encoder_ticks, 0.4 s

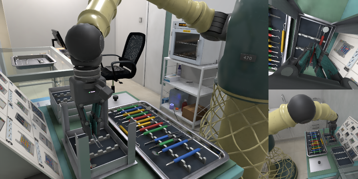R joints 116 24 42 82 -58 -61 -39, 887 -171 93, -1 0 -100, 98 -21 -1, 9. Torso joints 661. Camera 1110 223 375, -66 -67 -35, -72 69 3
3370,2326,2529,2980,1391,1354,1605,9,661

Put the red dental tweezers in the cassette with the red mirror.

3351,2319,2517,2977,1382,1382,1609,6,659
